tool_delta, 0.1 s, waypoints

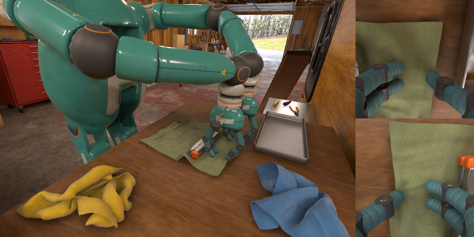R 136 314 461, -1 100 0, -86 -1 52, 25, tips 0 -22 145, 12 21 147, -12 21 146. L 210 313 559, 1 100 -1, 85 -1 -52, 25, tips 0 22 146, 12 -21 147, -12 -21 147. Base. Camera 1138, 1 41 91, 100 -3 0

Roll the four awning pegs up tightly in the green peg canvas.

R500502505500500500501t500500500i500500500m500501500 L500500505500500501499t500500500i500500500m500500500 B500500500
